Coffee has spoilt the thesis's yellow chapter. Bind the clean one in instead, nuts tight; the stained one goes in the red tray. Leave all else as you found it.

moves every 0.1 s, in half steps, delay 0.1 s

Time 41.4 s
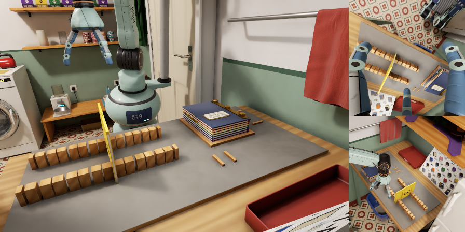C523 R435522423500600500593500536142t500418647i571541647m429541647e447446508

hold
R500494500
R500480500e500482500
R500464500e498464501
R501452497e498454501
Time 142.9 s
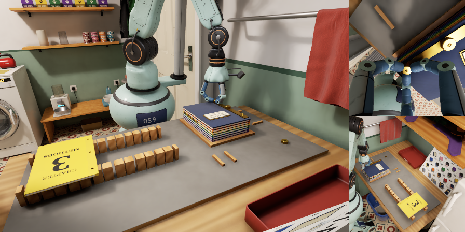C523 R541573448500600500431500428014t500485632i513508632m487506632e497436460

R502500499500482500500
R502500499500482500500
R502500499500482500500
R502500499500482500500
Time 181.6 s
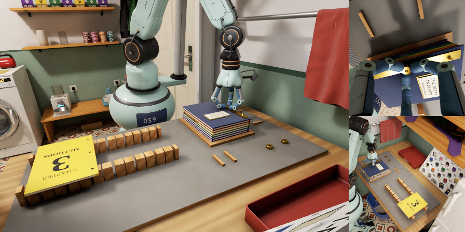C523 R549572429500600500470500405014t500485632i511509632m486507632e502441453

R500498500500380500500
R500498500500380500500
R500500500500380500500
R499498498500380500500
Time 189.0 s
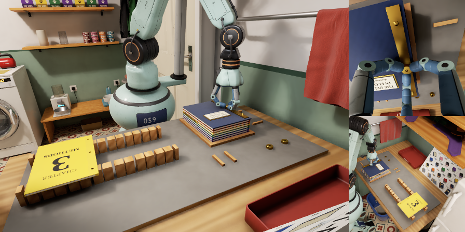C523 R549572429500600500598500481014t500485631i513507632m487507632e502440453

R502498499500380500500
R502498499500380500500
R501498497500382500500
R501498497500382500500
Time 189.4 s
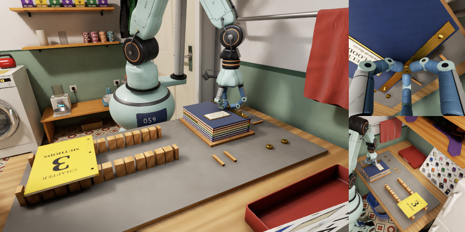C523 R549572429500600500576500565014t500485632i513507632m487507632e502440453

R502498499500382500500
R502498499500382500500
R502498499500382500500
R500498500499380498500i485491488
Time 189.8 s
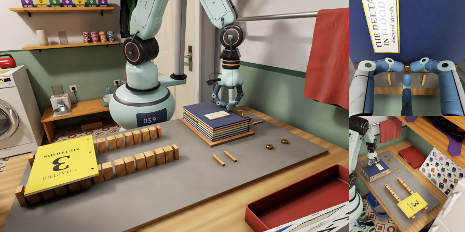C523 R549572429500600500497500600014t500485631i513507632m487508632e502440453

R500498500499382498500
R499498498500392500500
R500498500500432500500
R500498500500474500500
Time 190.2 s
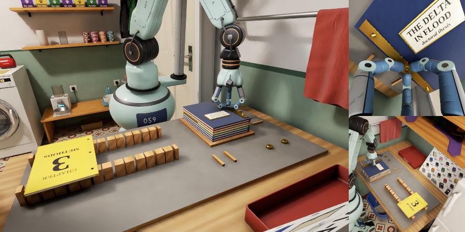C523 R549572429500600500425500566014t500485632i513507632m487508632e502440453

Rt500509494i487492490m514493490
Rt500507495i490493492m511494492
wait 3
R499498498
hold
Ri489493491m512494491
Rt500509494i487492490m514493490
Rt500510493i486491488m515492488
R500498500500498500500t500505497i492495495m508496495
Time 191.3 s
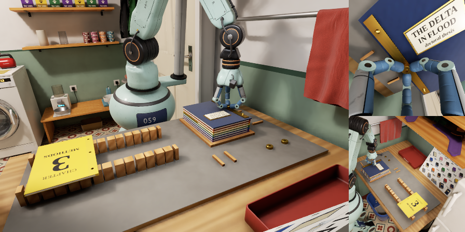C523 R549572429500600500422500563014t500485631i513507632m486508632e502440453

R500496500500496500500t500499500i499500500m501500500
R500496500500524500500t500498500i502501500m498501500
R500498500500572500500t500496500i504502500m496502500
R500500500500606500500m497501499
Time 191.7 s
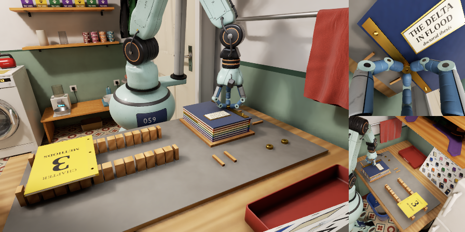C523 R549571429500600500432500573018t500483632i514508632m485509633e501440453

R500500500500616500500
R500500500500620500500t500499500m499501500
R500500500500620500500i501501500
R500500500502620499500t500499501
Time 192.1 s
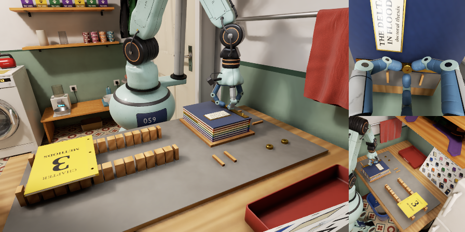C523 R549571429500600499512501599023t500481632i517509632m483510632e501440453

R500500500502618499500
R500500500501618502500
R500500500501618502500
R500500500500620500500
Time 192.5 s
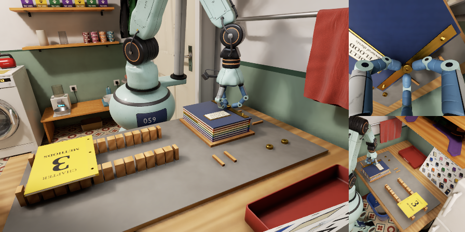C523 R549571429500600500585500553024t500480633i517510632m482510633e501440453

R500500500500618500500
R500500500500620500500
R500500500500620500500
R500500500500622500500
